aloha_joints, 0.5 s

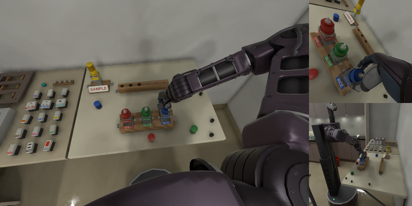R joints 98 55 -130 132 42 -58 85, 386 -167 141, -21 -3 -98, 97 14 -22, 44, tips 12 11 104, 20 68 106, 5 67 105, -8 34 51, -18 34 46. Torso joints 765. Base. Head -19 58. Camera 116 -26 652, 51 -17 -84, -32 -95 0
[1.710, 0.968, -2.263, 2.299, 0.739, -1.008, 1.487, 0.54, 0.012, 0.011, 0.104, 0.020, 0.068, 0.106, 0.005, 0.067, 0.105, -0.008, 0.034, 0.051, -0.018, 0.034, 0.046, 0.765, 0.000, 0.000, 0.000, -0.325, 1.004]

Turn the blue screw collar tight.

[1.788, 0.998, -2.323, 2.113, 1.397, -0.591, -0.080, 0.55, 0.013, 0.011, 0.104, 0.020, 0.068, 0.106, 0.005, 0.067, 0.105, -0.008, 0.034, 0.056, -0.018, 0.033, 0.050, 0.765, 0.000, 0.000, 0.000, -0.323, 1.005]
